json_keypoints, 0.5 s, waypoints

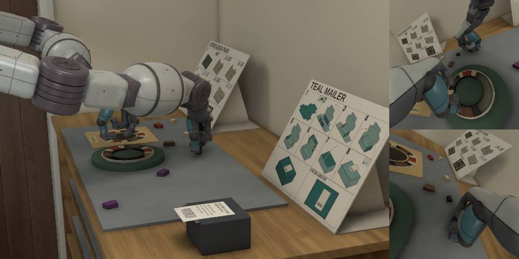R 837 140 909, 1 0 -100, 42 91 1, 6, tips 24 37 133, 27 74 136, 9 54 88. L 593 147 960, 3 -4 -100, -82 -57 0, 14, tips 24 -34 133, 26 -83 135, 9 -54 91. Base. Camera 610 -1756 1506, 11 96 -27, 99 -12 -2
{"right": {"points": [836.0, 139.2, 1028.6, 831.2, 127.7, 908.5, 842.3, 151.4, 908.7], "thumb": [24.4, 37.4, 133.3], "index": [27.1, 74.3, 135.6], "middle": [8.9, 53.6, 88.5]}, "left": {"points": [589.5, 151.5, 1079.8, 579.0, 137.2, 959.8, 607.3, 156.6, 960.0], "thumb": [23.7, -33.6, 133.2], "index": [25.6, -82.6, 135.4], "middle": [8.7, -54.0, 90.9]}, "base": [0.0, 0.0, 0.000]}

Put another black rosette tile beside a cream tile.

{"right": {"points": [812.8, 134.3, 1072.7, 811.0, 123.1, 952.8, 815.7, 142.5, 952.6], "thumb": [24.9, 41.3, 132.4], "index": [27.6, 70.6, 134.3], "middle": [8.9, 53.8, 81.8]}, "left": {"points": [653.5, 283.1, 1079.3, 643.4, 268.8, 959.4, 668.5, 292.4, 959.4], "index": [25.7, -82.7, 135.3], "middle": [8.7, -54.0, 92.9]}, "base": [-0.4, 0.2, 0.000]}
